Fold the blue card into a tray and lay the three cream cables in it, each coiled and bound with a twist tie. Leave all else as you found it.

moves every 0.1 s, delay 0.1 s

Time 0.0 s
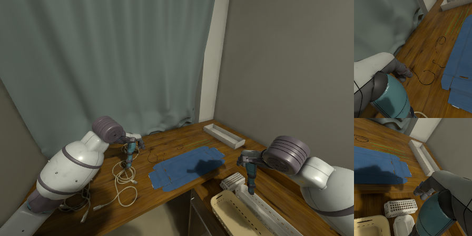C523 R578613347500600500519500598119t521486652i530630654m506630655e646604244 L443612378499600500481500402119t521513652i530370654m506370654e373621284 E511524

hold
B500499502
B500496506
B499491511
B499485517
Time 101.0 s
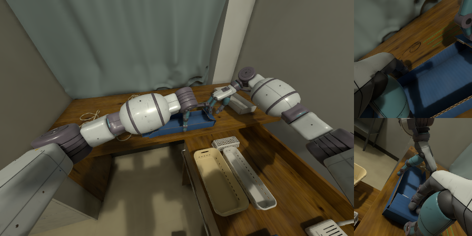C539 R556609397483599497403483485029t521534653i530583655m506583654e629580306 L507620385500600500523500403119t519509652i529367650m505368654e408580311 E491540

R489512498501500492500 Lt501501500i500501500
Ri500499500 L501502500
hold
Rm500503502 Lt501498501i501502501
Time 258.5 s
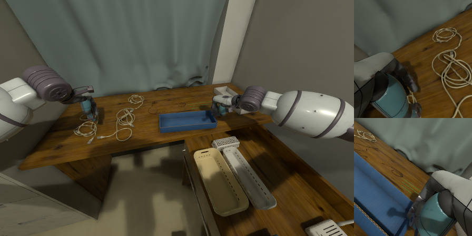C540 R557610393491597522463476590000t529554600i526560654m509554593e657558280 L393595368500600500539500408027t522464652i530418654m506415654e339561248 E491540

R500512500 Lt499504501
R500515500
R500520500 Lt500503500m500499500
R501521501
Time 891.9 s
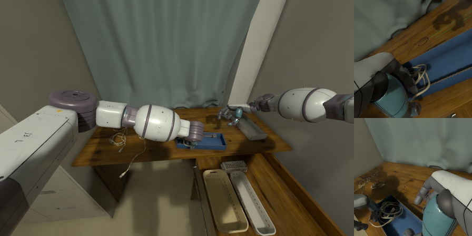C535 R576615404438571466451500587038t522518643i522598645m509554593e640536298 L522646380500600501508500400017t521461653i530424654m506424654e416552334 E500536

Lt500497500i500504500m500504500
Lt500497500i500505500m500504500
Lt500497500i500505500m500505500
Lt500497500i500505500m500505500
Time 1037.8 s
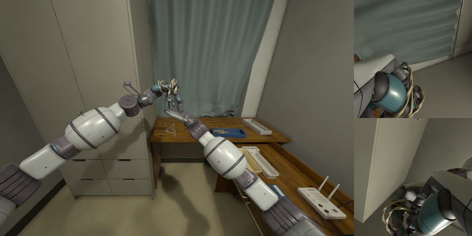C522 R492529409484404524403519514000t522549651i525569653m509556579e592618307 L497520410595469491490500400000t522454654i529435656m506443653e375580308 E500523

R503510500
R502510500
R501509500
hold
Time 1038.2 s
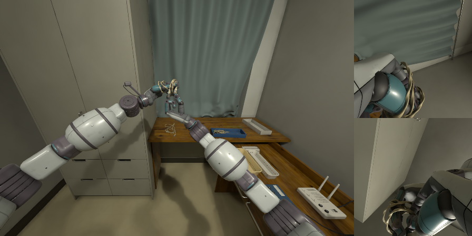C522 R493531408484404524403519514000t522549651i525569653m509556579e593619305 L497521410595469491490500400000t521454654i529435655m506443653e375581308 E500523

hold
hold
hold
hold
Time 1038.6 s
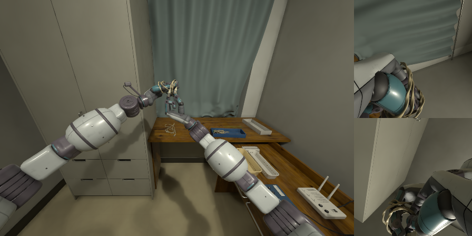C522 R494532408484404523403519514000t522549651i525569653m509556579e593619305 L497521410595469491490500400000t521454654i529435655m506443653e375581308 E500523

hold
R499501501
R498498501
R498498501
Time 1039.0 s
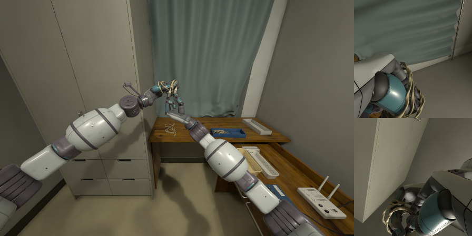C522 R493532408484404524403519514000t523549651i525569653m509556579e593619305 L497521410595469491490500400000t521454654i529435655m506443653e375581308 E500523

hold
R501503500
hold
Rt500507498i501491497m500500502
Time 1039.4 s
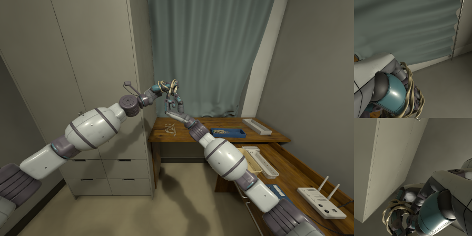C522 R493531408484404524403519514000t523549651i525569653m509556579e593619306 L497520410595469491490500400000t521454654i529435655m506443653e375580308 E500523

Rt499498501i499500500m500499509
Rt499492502i499506501m500499507
R501502500t499492502i499506501m500499510
R501502499t500491501i499508501
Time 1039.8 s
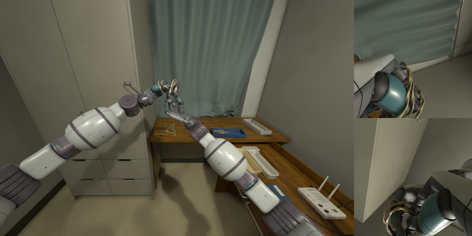C522 R493531408484404524403519514000t522546652i524572654m509555586e593619305 L497520410595469491490500400000t522454654i529435655m506443653e375580308 E500523

Rt500495501m500499504 Lt503472490i500520492m501504498
Rt500498500i499504500m500500503 Lt502479493i500516494m500502499
R500500500i500501500 Lt501482494i500514495
R501504499i500499500 Lm500502499
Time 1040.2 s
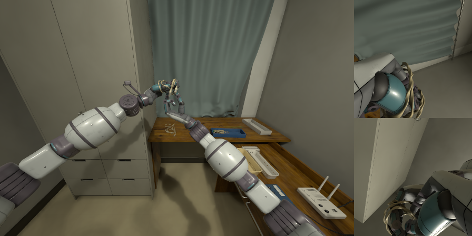C522 R493532408484404524403520514008t521538654i523579655m509554592e593619305 L497520410595469491490500400000t523455655i530435656m506442653e375579308 E500523

R503509499i500498500
R504511498
R504511498
R504511497500500499500
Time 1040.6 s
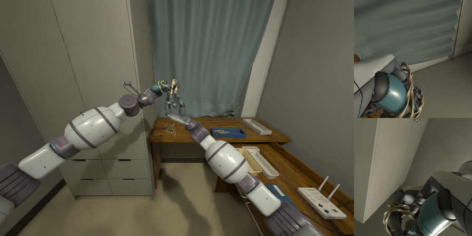C522 R495535408484404524403520514007t521539653i523578655m509554593e594621304 L497520410595469491490500400000t523455655i531436655m506442653e375579308 E500523

R504511498500500497500
R507512497500500492500
R509512497499500489500
R508508498499500492500
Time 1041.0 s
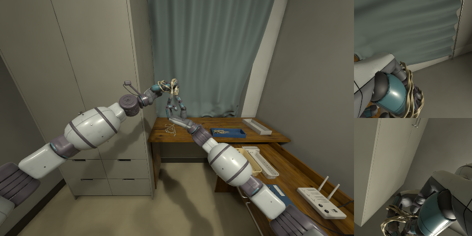C522 R496539407479405524404525514007t521539653i523578655m509554593e599620301 L497520410595469491490500400000t523455655i531436655m506442653e375579308 E500523

hold
hold
hold
hold
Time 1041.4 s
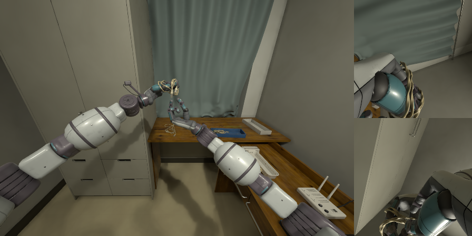C522 R498542406473407525406531514007t521539653i523578655m509554593e605616301 L497520410595469491490500400000t523455655i531436655m506442653e375579308 E500523

R501500500
R502500500
hold
hold
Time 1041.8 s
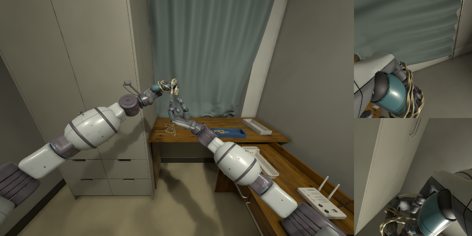C522 R498542406473407525406531514007t521539653i523578655m509554593e605616301 L497520410595469491490500400000t523455655i531436655m506442653e375579308 E500523

R500500500
hold
hold
hold
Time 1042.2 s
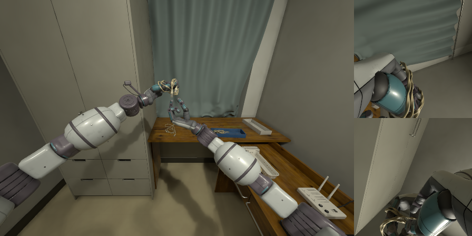C522 R498542406472407525406532514007t521539653i523578655m509554593e605616301 L497520410595469491490500400000t523455655i531436655m506442653e375579308 E500523

R509502503510502492500 L499500500500500498500
R518504505520504484500 L499500500500500497500
R525503508524505480500e526464507 L500500501499500496500
R524503507524505480500e524465507 L501500501499500496500
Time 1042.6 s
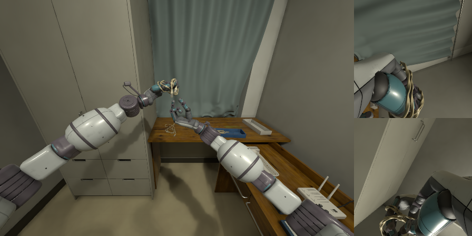C522 R501542407463408513410539521007t521539653i523578655m509554593e609612302 L496520410594467491490500400000t523455655i531436655m506442653e376581308 E500523

R523500507525505480500e519466507 L499500500500500496500
R520500507524505480500e515469507 L498501499500500496500
R518495507524504480500e513467508
R517494507524504480500e511468508 L499500500500500498500
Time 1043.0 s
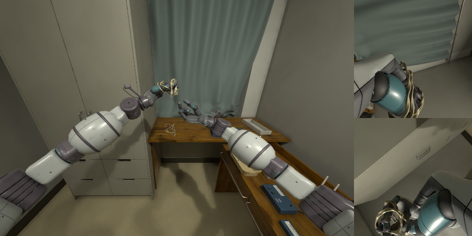C522 R508544408441420490424551540007t521539653i523578655m509554593e617598305 L496520410592463491491500400000t523455655i531436655m506442653e378586308 E500523

R516491508524505481500e510467508 L500500500500500498500
R514487509524505481500
R511484509524505480500 L501499500500500499500
R510483509524505480500
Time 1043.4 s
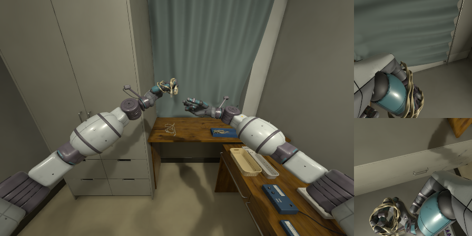C522 R515542410421446471442551563007t521539653i523578655m509554593e621585308 L496519410591460491491500400000t523455655i531436655m506442653e379588308 E500523

R509483509524505481500
R508483509524505481500
R508482509525505480500
R508481508525505480500
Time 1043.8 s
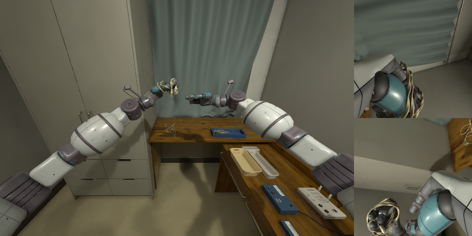C522 R519536415407487464462537585007t521539653i523578655m509554593e623571311 L496519410591459491491500400000t523455655i531436655m506442653e379589308 E500523

R508482507524505481500
R507484506522505482500e508471498
R504490504514504488500e506479497
R502496501
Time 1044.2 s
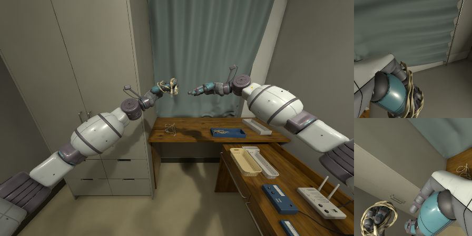C522 R522530418407525473476514596007t521539653i523578655m509554593e625559311 L496519410591459491491500400000t523455655i531436655m506442653e379589308 E500523

R500500500501500500500 L500499500
hold
hold
hold
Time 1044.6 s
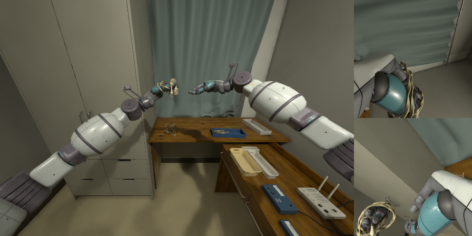C522 R523530419408530476478510597007t521539653i523578655m509554593e625557311 L496520411591459492491500400000t523455655i531436655m506442653e379589308 E500523

hold
R499500499
R498500499 L499500499
hold
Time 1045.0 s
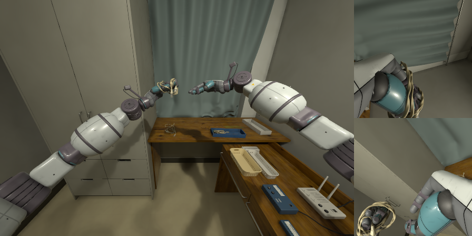C522 R523530419408529476478510597007t521539653i523578655m509554593e625557311 L496519411591459491491500400000t523455655i531436655m506442653e379589308 E500523

hold
hold
hold
hold
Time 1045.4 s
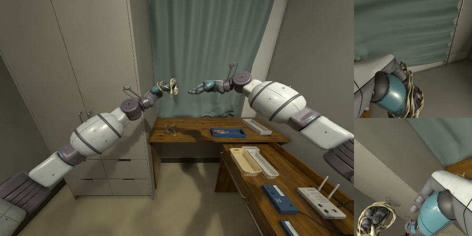C522 R522530419408529476478510597007t521539653i523578655m509554593e625557311 L496519410591459491491500400000t523455655i531436655m506442653e379589308 E500523

Rt500494501i499508501
Rt499479503i498524503
Rt500461502i498541501
Rt500455498i499542497
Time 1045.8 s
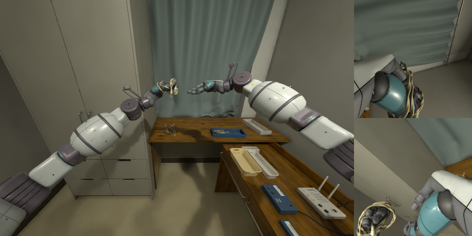C522 R522530419408529476478510597026t521527655i522593658m509554593e625557311 L496519410591459491491500400000t523455655i531436655m506442653e379589308 E500523

Rt501466496i500528495
hold
hold
hold
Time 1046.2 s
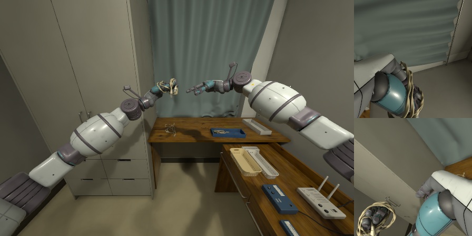C522 R522530419408529476478510597084t522487652i521628653m509554593e625557311 L496519410591459491491500400000t523455655i531436655m506442653e379589308 E500523

Rt500499500
hold
R508502500t500510502i500497501 L496502500500500499500t500483495i499511496m500501500
R526507499i500496502 L488506500499499497500t500485496i499510497
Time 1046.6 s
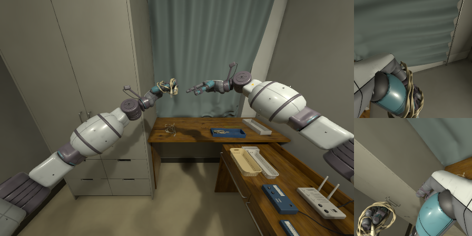C522 R522530419408529476478510597085t522486652i521629653m509554593e625557311 L496519410591459491491500400000t523455655i531436655m506442653e379589308 E500523

R541511499i500496501 L481511500499498495500t499486496i499509497m499500500
R547512499t499504500i500495501 L479511500500497494500t499487496i498508497
R547511499t500503500i500495500 L479511501500497493500
R546513499t500503499i500498499e515504486 L478511501500498493500t499489496i499508497m501500500
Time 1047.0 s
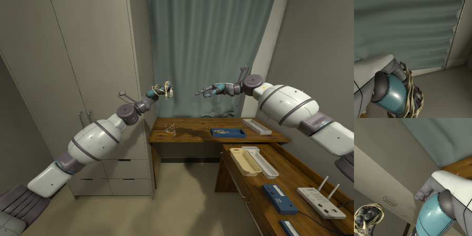C522 R536534418408529476478510597071t522496654i522621655m509554593e630560307 L489523410589454494493500400000t523456655i531436655m505442653e379597304 E500523

R536510499t500504500i500502499 L482510501500499494500t500487496
R520505500t500504500i500504498 L491505500500499496500t500486496i500508497
Rt500506500i500505498 Lt500485496m500501500
Rt500505500i500505498 Lt500486496i499507498
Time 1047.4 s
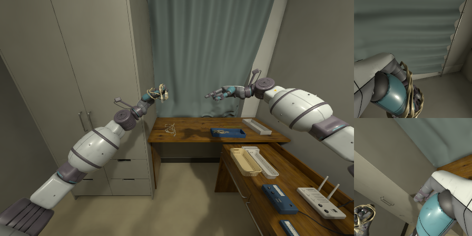C522 R551537418408529476478510597062t522501653i522614657m509554593e635562302 L482526411585447497496500400000t522457655i530438655m506441654e382607300 E500523

Rt500505500i500510498 Lt499488497i499505498m499500500
Rt500505500 L500500500
hold
R501501501t500504500 L501499500m501501500
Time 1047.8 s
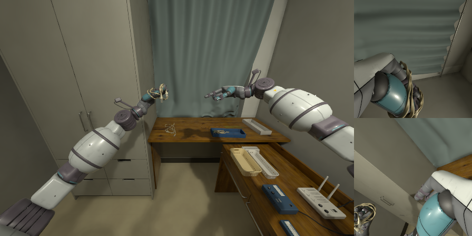C522 R551538418408529476478510597059t522508653i522621656m509554593e635562302 L482526411585447497496500400000t522455654i530434656m505440654e382608300 E500523

Rt500504499
Rt500504498
Rt500504496
Rt500505492 L501500500
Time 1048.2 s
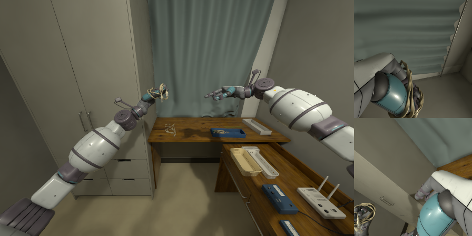C522 R551538418408529476478510597055t522513652i522622655m509554593e635562302 L482526411585447497496500400000t522455654i530434656m506440654e383608300 E500523

Rt500503494
hold
Rt501503494
R499499500t502506490
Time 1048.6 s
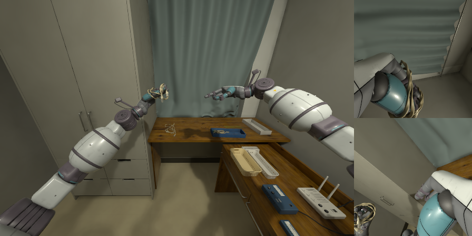C522 R551538418408529476478510597051t522517645i522622655m509554593e635562302 L482526411585447497496500400000t522455654i530434656m506440654e383608300 E500523

R497497500498501502500t502507489
R495495500496501505500t501508492
R493493500494502508500t501508496e502500499
R491490501493502510500t500505499e502500499
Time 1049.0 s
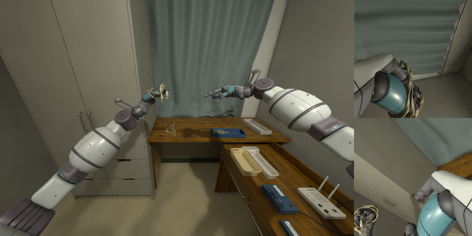C522 R550536418406524475478513597042t524526634i522622655m509554593e635562303 L482526411585447497496500400000t522455654i530434656m506440654e383608300 E500523

R490487501490503513500t500504500e502501499
R488486501488503516500t500504500e501503498
R488484502485503518500t500505500e501503498
R489484503483503520500t500505500e501504498
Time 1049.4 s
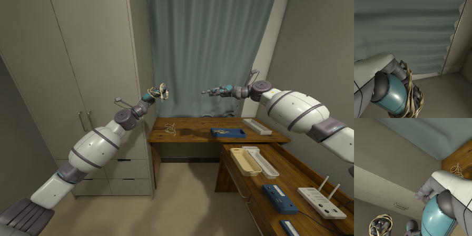C522 R545529418403501477478523595036t524532633i522622655m509554593e635562302 L482525411585447497496500400000t522455654i530434656m506440654e382607300 E500523

R490485504480504522500t500504500e502505497
R492485506477504524500t500503500e503505496
R494486509474503527500t500503500e502505497
R496491512471503528500e502506498 L500501500
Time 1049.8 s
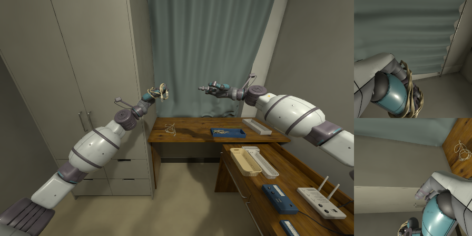C522 R541521421407464487472543586031t524536633i522622655m509554593e636563301 L482526411585447497496500400000t522455654i530434656m506440654e383607300 E500523

R498494514468503529500t500502500e502505497
R501501516465502531500t500502500e503505496
R503510518463502532500t500502500e502505496
R504521520460502532500t500504500e503506496
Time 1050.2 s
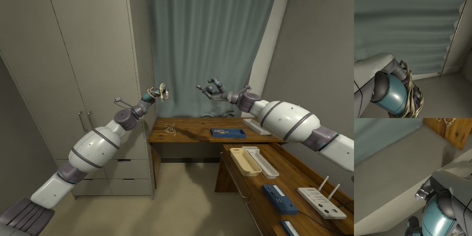C522 R542517427428432512454560566029t524539633i522622655m509554593e637565300 L482525411585447497496500400000t522455654i530434656m506440654e382607300 E500523

R505528520458502533500t500505500e503505496
R505538520456502534500t500506500e502505497
R505540519455503535500t500506500
R505536517456505536500t500507500
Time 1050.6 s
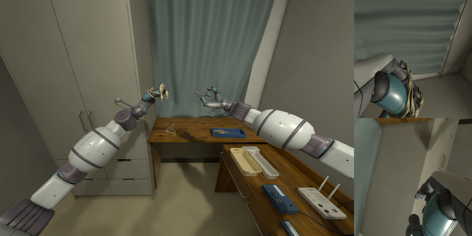C522 R545529438465426558425559530024t524543634i522622655m509554593e638568298 L482526411585447497496500400000t522455654i530434656m506440654e382607300 E500523

R506528516458506537500t500506500
R506516515461507537500t500502499i499498500m500500499
R505506512463508537500t501502498i500494501m500500497e492497509
R503504507464508537500t500502500i500500499m500501500e491497509
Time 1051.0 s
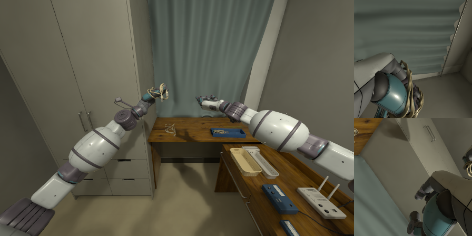C522 R550543447506472596402516511016t524550633i522619656m509554593e636570300 L482526411585447497496500400000t522455654i530434656m506440654e382607300 E500523

R504506502465509536500t500500501i500503498m500500501e492497508
R509511498466511534500i499506498e495496506
R518518496467513531500i500505498e499494503
R529522494467516528500t500497500i500505498e503492499
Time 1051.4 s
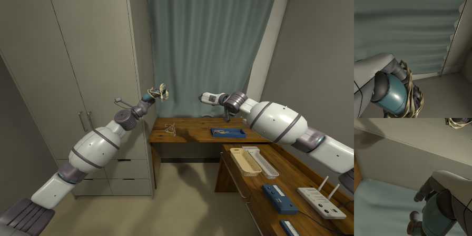C522 R554550448520528594407475527013t524550634i521614657m509554593e633568303 L482526411585447497496500400000t522455654i530434656m506440654e383607300 E500523

R537522490469518525500i500505498e506489496
R540523486471519523500t500500499i500510498e509488494
R540521483473520520500t500501500e509488493
R538518481474520518500t500503500e508489494
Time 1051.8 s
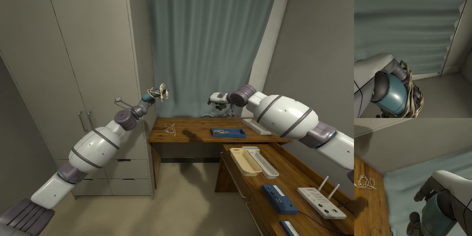C522 R569561442522572566431464563016t524549633i522617656m509554593e635565301 L482526411585447497496500400000t522455654i530434656m506440654e382607300 E500523

R533514479476520517500t500500499i500501500m500500499e507489494
R529514478478519515500t501502498i500495501m500500497e507490494
R526510478481518513500t501503498i500491502m500499496e507491494
R523507479483517512500m500500496e506492495
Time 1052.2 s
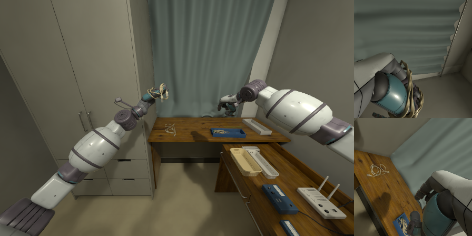C522 R582569431516593533460476588015t525550632i522618656m509554591e639561298 L482526411585447497496500400000t522455654i530434656m506440654e383607300 E500523

R519506480485515510500t500502499m500500496e505493496
R516504482486513509500m500500496e504493496
R513503484488511507500m500500496
R511501487491510505500m500500496
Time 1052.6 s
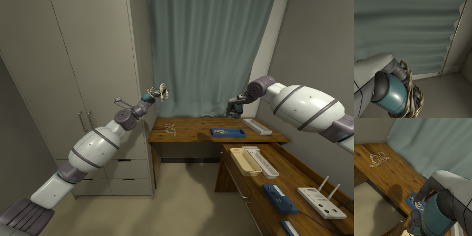C522 R589571422505599510483491598010t525553631i522613657m509554586e641558296 L482525411585447497496500400000t522455654i530434656m506440654e382607300 E500523

R509501490493508504500m500500496
R506501493495505503500m500500496
R503500495497503502500m500500496
Rm500501497
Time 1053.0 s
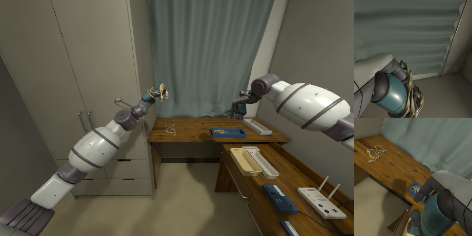C522 R592572418500600501493499600010t525553631i522613657m509554581e642557295 L482526411585447497496500400000t522455654i530434656m506440654e382607300 E500523

hold
Rm500502499
hold
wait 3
B504498500
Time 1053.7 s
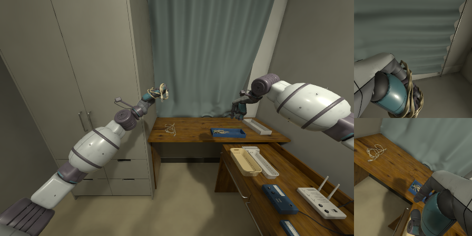C522 R592572417500600500493500600011t525553631i522613657m509556579e643557295 L482526411585447497496500400000t522455654i530434656m506440654e382607300 E500523

B510495499
B517492498
R503504504499500500500 B523488498
B530485497
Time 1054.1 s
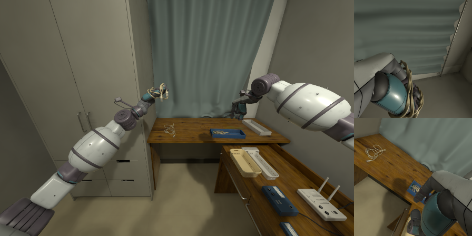C522 R592571418500600501493499600011t525553631i522612657m509556579e643557296 L482525411585447497496500400000t522455654i530434656m506440654e383607301 E500523

B536482497
B541480496
B546477496
B551474495
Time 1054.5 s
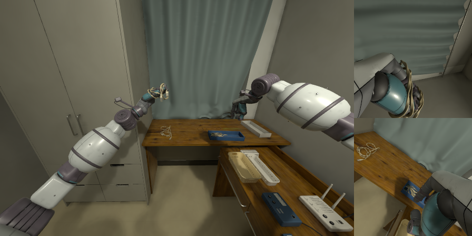C522 R593572417500600500493500600011t525553631i522613657m509556579e643557295 L482525411585447497496500400000t522455654i530434656m506440654e382607301 E500523

B555472495
B559470495
B562469494
B564468494
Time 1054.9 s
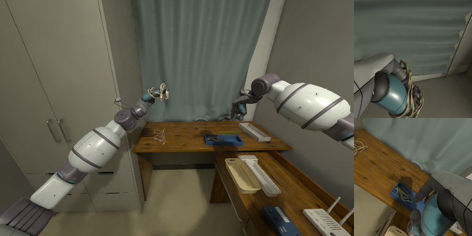C522 R593572417500600500493500600011t525553631i522612657m509556579e643557295 L482526411585447497496500400000t522455654i530434656m506440654e382607300 E500523

B565467494
B567467494
R500500500 B567466494
B567466494
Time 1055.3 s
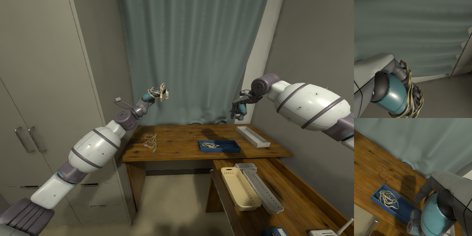C522 R593572417500600500493500600011t525553631i522613657m509556579e644557298 L482526411585447497496500400000t522455654i530434656m506440654e384607304 E500523

B565467494
B564468494
B561469494
B558471495
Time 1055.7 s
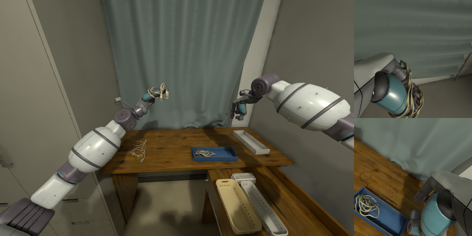C522 R592572417500600500493500600011t525553631i522613657m509556579e642557295 L482526411585447497496500400000t522455654i530434656m506440654e382607300 E500523

B554473495
B551475495
B546477495
B541480496
